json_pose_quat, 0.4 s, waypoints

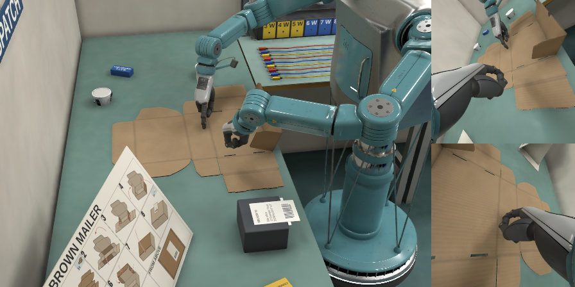R 554 -175 788, -16 -20 -97, 60 76 -25, 0, tips 33 78 94, 29 110 121, 6 40 64. L 564 188 876, -4 7 -100, -36 93 8, 0, tips 33 -78 94, 29 -110 121, 5 -41 64. Base. Camera 915 1273 1753, -21 -78 -59, -96 27 -1
{"right": {"position": [0.554, -0.175, 0.788], "rotation": [0.041, -0.327, -0.936, 0.122], "gripper": 0.000, "thumb": [0.033, 0.078, 0.094], "index": [0.029, 0.110, 0.121], "middle": [0.006, 0.040, 0.064]}, "left": {"position": [0.564, 0.188, 0.876], "rotation": [0.012, 0.184, -0.982, -0.040], "gripper": 0.000, "thumb": [0.033, -0.078, 0.094], "index": [0.029, -0.110, 0.121], "middle": [0.005, -0.041, 0.064]}, "base": [0.000, 0.000, 0.000]}

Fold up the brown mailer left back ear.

{"right": {"position": [0.549, -0.181, 0.772], "rotation": [0.047, -0.328, -0.934, 0.134], "thumb": [0.033, 0.078, 0.095], "index": [0.028, 0.109, 0.122]}, "left": {"position": [0.599, 0.204, 0.800], "rotation": [0.012, 0.241, -0.969, -0.043], "index": [0.030, -0.111, 0.121]}}
